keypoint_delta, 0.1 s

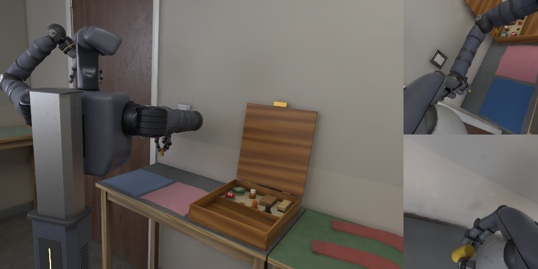R -190 440 1552, 0 100 0, 85 0 53, 13, tips 15 31 124, 24 59 126, 6 59 125, -10 43 56, -22 41 51. L -502 81 1306, 4 100 -2, -97 3 -26, 96, tips 15 12 123, 21 -106 124, 4 -106 125, -13 -107 122, -28 -104 102. Base. Camera 564, 1 22 98, 100 -6 0

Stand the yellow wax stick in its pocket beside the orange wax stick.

R530499466511500506489500493t502512497i499492497m500497499r500500500l500500500 L501500500499500499499500499
